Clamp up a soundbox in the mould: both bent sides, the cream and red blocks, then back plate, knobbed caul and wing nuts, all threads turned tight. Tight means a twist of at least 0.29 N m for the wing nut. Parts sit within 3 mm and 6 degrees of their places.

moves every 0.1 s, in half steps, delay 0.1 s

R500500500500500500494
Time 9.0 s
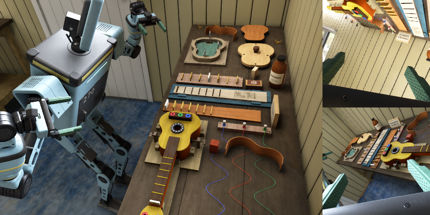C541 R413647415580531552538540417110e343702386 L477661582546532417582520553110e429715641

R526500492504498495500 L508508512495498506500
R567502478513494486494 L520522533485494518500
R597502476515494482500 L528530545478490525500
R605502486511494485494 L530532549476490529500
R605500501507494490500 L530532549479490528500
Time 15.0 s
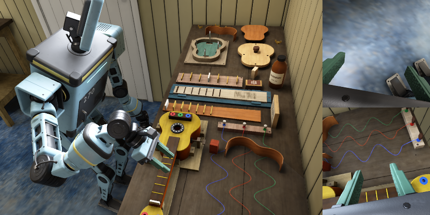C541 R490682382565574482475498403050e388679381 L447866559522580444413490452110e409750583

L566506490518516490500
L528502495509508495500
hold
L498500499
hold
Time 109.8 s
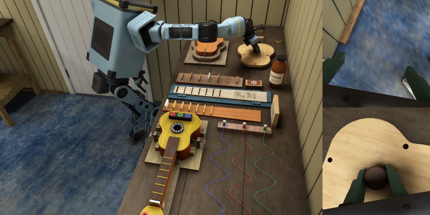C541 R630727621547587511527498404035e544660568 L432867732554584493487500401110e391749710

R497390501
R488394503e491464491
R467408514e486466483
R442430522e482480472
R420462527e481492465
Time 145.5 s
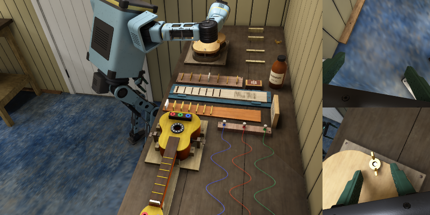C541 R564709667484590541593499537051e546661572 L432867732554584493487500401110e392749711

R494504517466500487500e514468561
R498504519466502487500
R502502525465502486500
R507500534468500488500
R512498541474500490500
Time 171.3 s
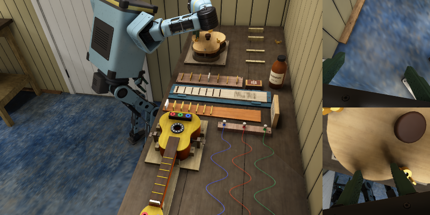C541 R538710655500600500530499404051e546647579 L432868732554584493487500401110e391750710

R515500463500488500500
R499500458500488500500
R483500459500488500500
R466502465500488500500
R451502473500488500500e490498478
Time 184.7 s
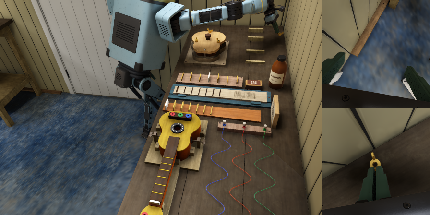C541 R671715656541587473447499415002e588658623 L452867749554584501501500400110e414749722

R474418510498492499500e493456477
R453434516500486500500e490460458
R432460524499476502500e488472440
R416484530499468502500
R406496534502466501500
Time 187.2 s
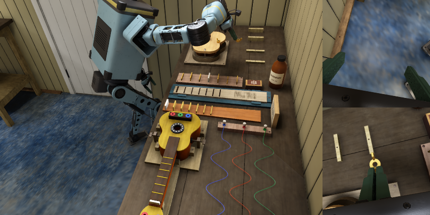C541 R587694599547587486472499404002e525648539 L447867723552584484471501404110e404749709

B476503471
B489501486
hold
hold
hold
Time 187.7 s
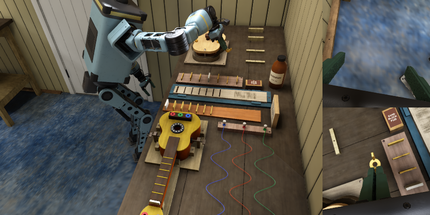C541 R572694579546587481463499407002e504648525 L445867716550584480461500408110e400749706

hold
hold
hold
hold
hold
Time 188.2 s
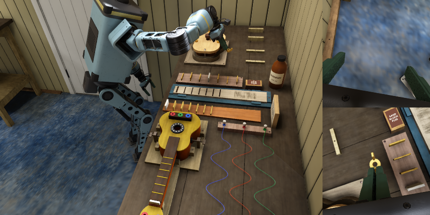C541 R572694580545587481463499407002e505648525 L445867716550584480462500408110e400749706

hold
R476500529500488500500
R450500556500476500500
R440500569500470500500
R441500568500470500500
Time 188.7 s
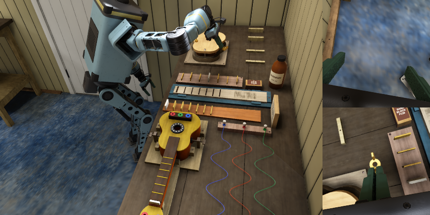C541 R566694587547587486474499404002e505647526 L445867716550584480462500408110e400749706

R441500568502470501500e505484513
R441502568501472503500
R439500567499470502500
R442504566500470500500
R455514552502478501500
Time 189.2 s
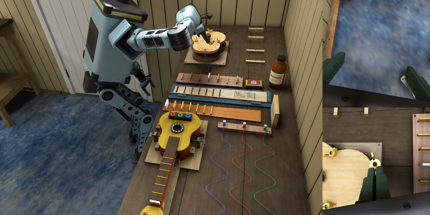C541 R550694606549587500501499400002e507644529 L445867716550584479462500408110e400749706

R467524538502484501500
R483518519
hold
hold
hold
hold
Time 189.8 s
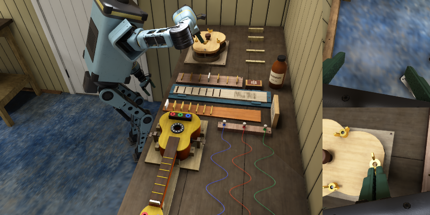C541 R543698613548587505511500401002e509644533 L445867716550584480462500408110e400749706

hold
R502502501
hold
R502500501
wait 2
R498518499
R496536498499500502500e504508502
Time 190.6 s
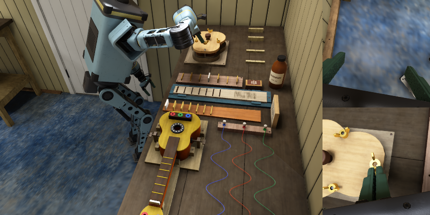C541 R544698613548587505511500401002e510644533 L445867716550584479462500408110e400749706

R499540497e504508502
R500528500
R500522500
R500520500
R500512500
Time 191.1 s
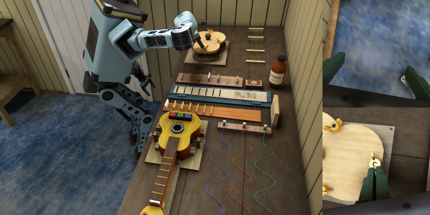C541 R544707612548588505511500401002e511647533 L445867716550584480462500408110e400749706

hold
hold
R498504499500500500540
R498504499500500500540
R500500500502500501539
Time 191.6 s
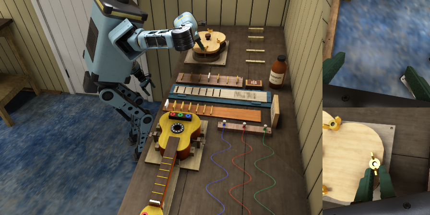C541 R543708612548588505511500401019e511648533 L445867716550584479462500408110e400749706

hold
hold
hold
R504502500499500508500
R511506500496500523500
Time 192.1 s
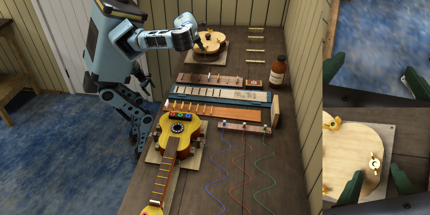C541 R543708612547588506511501401051e511648533 L445867716550584479462500408110e400749706

R515506500494500532500
R517506501495500535500
R519504498497500536500
R526502492497500536500
R531500485496498533500e512496523
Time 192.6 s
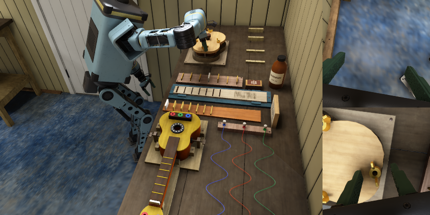C541 R548710612519598502511500401051e513647537 L445867716550584479462500408110e400749706

R533498480498498530500
R528498471498500519500
R517500462499500508500
R501502459
R483502459
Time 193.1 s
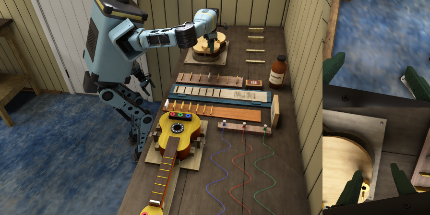C541 R555709605500600500512500401051e515648539 L445868716550584479462500408110e400749706

R467502467
R454500481500498500500
R448500498
R452500513
R466500526e506488511
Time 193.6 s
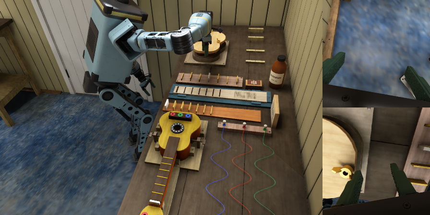C541 R544710600500600500512500401051e510650531 L445867716550584479462500408110e400749706

R482500540
R500500544500498500500
R517500541
R534500531
R549500518
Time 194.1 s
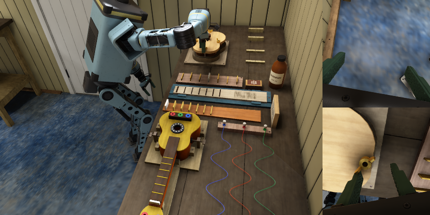C541 R543710609500600500513500401051e513648537 L445867716550584480462500408110e401749707

R554500502
R548500487500498500500
R532502473
R518500460
R502500457
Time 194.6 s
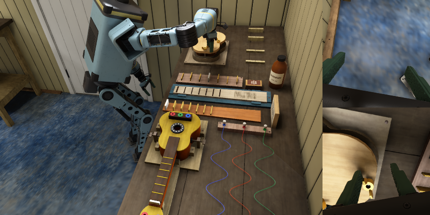C541 R554710607500600500514500401051e516648541 L445867716550584479462500408110e401749707

R485500460
R468502470e476500465
R452500480500498500500e477498468
R456500491
R476500496
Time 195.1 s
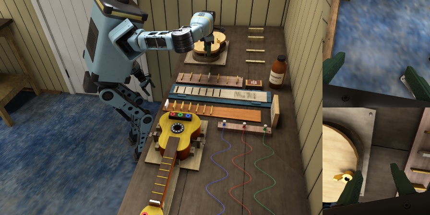C541 R547710599500600500515500401051e511649532 L445868716550584479462500408110e400749706

hold
hold
hold
hold
R499500502
hold
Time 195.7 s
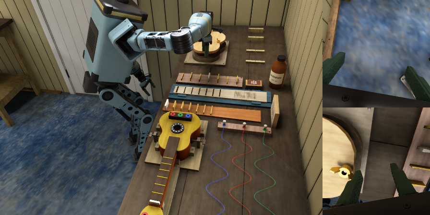C541 R546710599500600500515500401051e509650531 L445867716550584479462500408110e400749706

R499500502
hold
hold
R482500510
R470500522
R474500534
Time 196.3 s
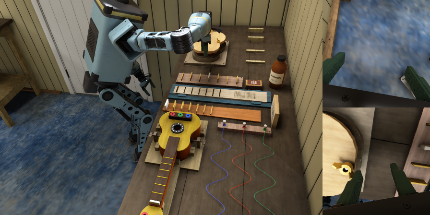C541 R543710600500600500515500401051e510650531 L445867716550584480462500408110e400749706

R488500541500498500500
R507500543
R523500537
R541500525
R553500513
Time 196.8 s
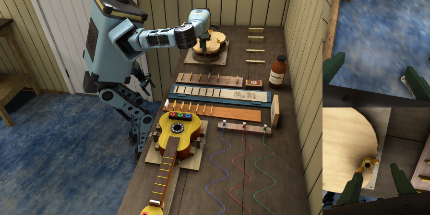C541 R544710610500600499516499401051e514648538 L445867716550584480462500408110e400749706

R553500495e508496517
R542502480500498500500
R526500466
R510502458
R493502457
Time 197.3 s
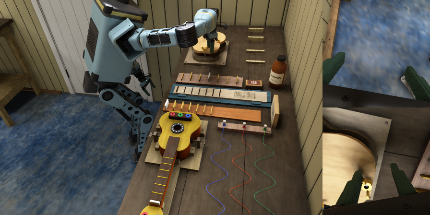C541 R555710606500600500517500401051e516648541 L445867716550584479462500408110e400749706

R478502461
R461500474500498500500
R449500488
R448500503
R457500518
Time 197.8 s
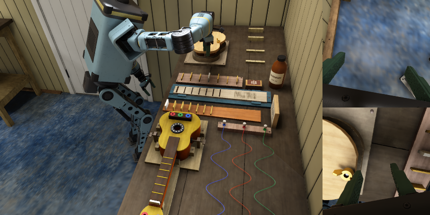C541 R546710599500600500517500402051e510650531 L445867716550584479462500408110e400749706

R474500534
R487500543500498500500e518484532
R505500542
R522500539
R542500528
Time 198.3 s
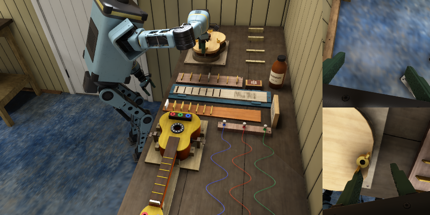C541 R542710608500600500518500402051e513648536 L445867716550584480462500408110e400749706

R552500515500498500500
R552500497
R543500482
R528500467
R513500457
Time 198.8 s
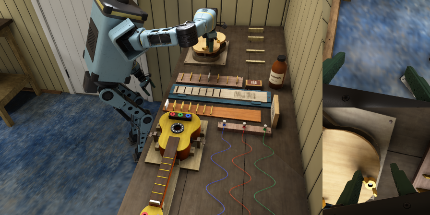C541 R554710609500600500519500402051e516648542 L445867716550584480462500408110e400749707

R495502458
R478502461500498500500
R460500473e477500463
R448500485e478496470 Le498500499
R448500503
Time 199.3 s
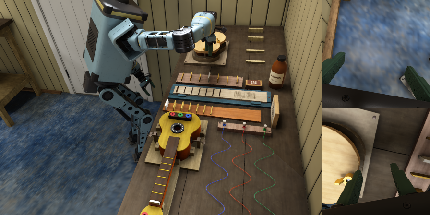C541 R549711600500600500520500402051e512650533 L445867716550584479462500408110e401749707

R458502516
R473500531500498500500
R487500543
R504500544
R519500540
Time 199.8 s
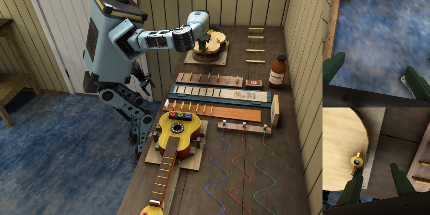C541 R542711606500600500521500402051e512649534 L445867716550584480462500408110e400749706

R540500527500498500500
R552500515
R551500499
R542500484
R529500469
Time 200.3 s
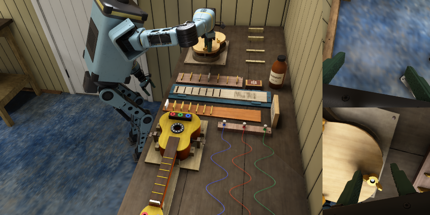C541 R552711610500600499522500402051e516648542 L445868716550584479462500408110e400749706

R515500456
R498502451e478502461
R486502450e473502457
R484500458e477504463
R483500470
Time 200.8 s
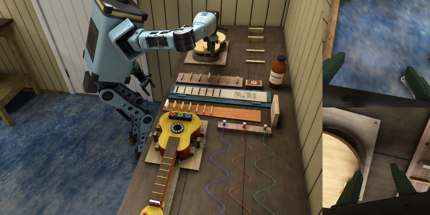C541 R553711599500600500521499402051e512650535 L445868716550584479462500408110e400749706

R461498489
R436500506
R435500536
R457500562
R501500571e535480558
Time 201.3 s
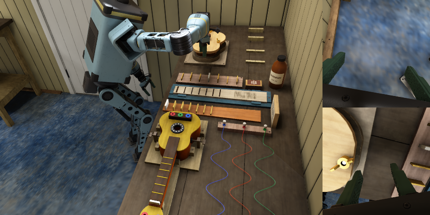C541 R541711601501600500521500402051e509651529 L445867716550584480462500408110e400749706

R537500563499502502500e536482565
R538500542500514500500e525490546
R521502521502526501500e512496523
R508500506502520501500
hold
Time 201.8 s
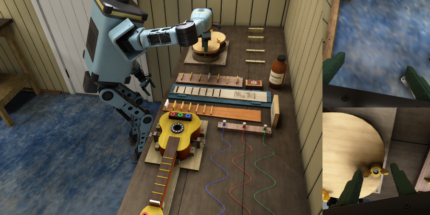C541 R547711613500600500510500400051e516647542 L445867716550584480462500408110e400749707

hold
R500500500500484500500
R500500500500472500480
R500500500500478500500
hold
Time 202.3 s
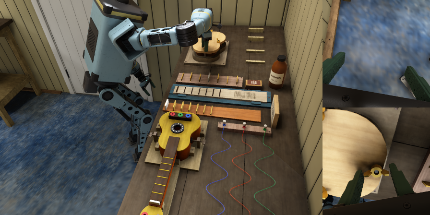C541 R547711613500600500521500402042e516647542 L445867716550584480462500408110e400749707

hold
R500500500501506498500
R500500500501542498500
R500500500500582500500
R500500500500600500500e498490504
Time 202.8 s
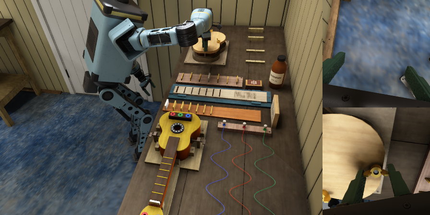C541 R547711613500600500502500400041e516648542 L445867716550584480462500408110e400749707

R500500500500602500500
R500500500500602500500
R500500500500596500500
R498500499500562500500
hold
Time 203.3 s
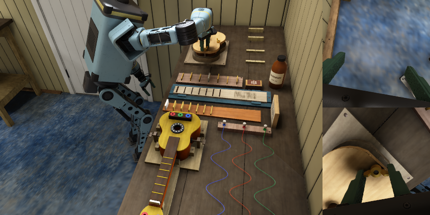C541 R547711613500600500424500435041e516646542 L445867716550584479462500408110e400749706

hold
hold
R499500497500504500513
hold
hold
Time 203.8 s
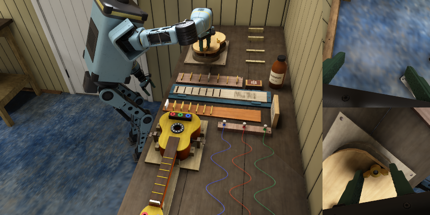C541 R547711613500600500421500439054e516646542 L445867716550584479462500408110e400749706

hold
hold
hold
R500458500500500500505e494474504
R496418498500498500511
R480402495
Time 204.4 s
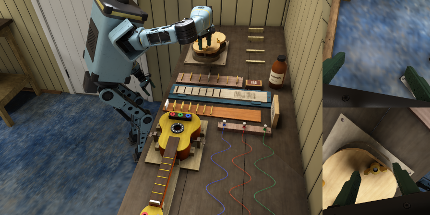C541 R547705613500600500420500439064e515644542 L445867716550584479462500408110e400749706

R464414488500500500505
R449420481
R443434481
R462460487
R486486496
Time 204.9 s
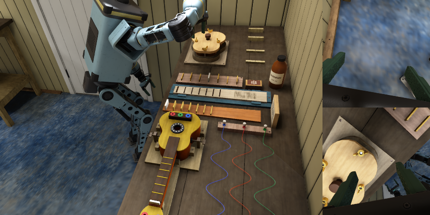C541 R535684609501600500421501439070e509637537 L445867716550584480462500408110e400749706

hold
R500502500499500502500
hold
hold
hold
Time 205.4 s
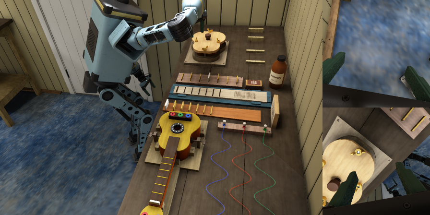C541 R535683609500600500421500439070e509636536 L445867716550584480462500408110e400749706

hold
hold
hold
hold
hold
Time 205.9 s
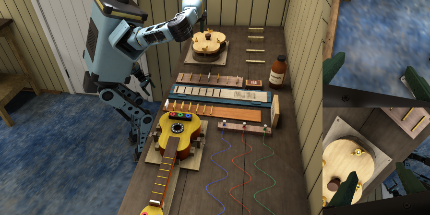C541 R535684609500600500421500439070e509636536 L445867716550584479462500408110e400749706

hold
hold
hold
hold
hold
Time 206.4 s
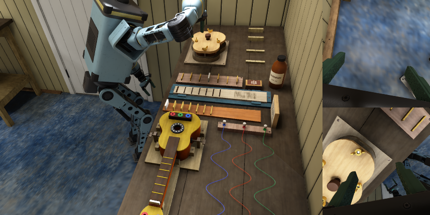C541 R535684609500600500421500439070e509636536 L445867716550584479462500408110e400749706

done
